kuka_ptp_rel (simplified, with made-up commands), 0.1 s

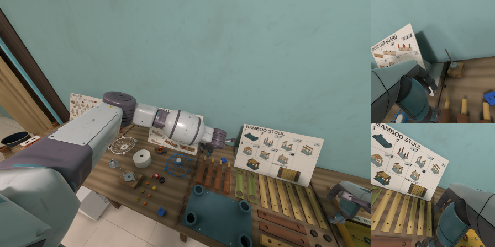R joints 20 90 -30 134 39 -65 79, 487 -427 1024, 0 -1 -100, 94 -34 0, 50, tips 22 10 153, 22 106 154, 9 54 93. L joints 93 30 -109 102 45 -87 120, 683 87 920, 0 0 -100, -79 -61 0, 43, tips 21 -26 153, 33 -90 155, 9 -90 155. Torso joints 556. Base. Camera 127 29 1551, 76 27 -60, 34 -94 0

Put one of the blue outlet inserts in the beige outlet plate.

R: GRIP(49.8)
L: PTP_REL {A1 -0.26, A2 -2.40, A3 0.36, A4 -2.07, A5 0.01, A6 0.40, A7 -0.84}
L: GRIP(43.2)
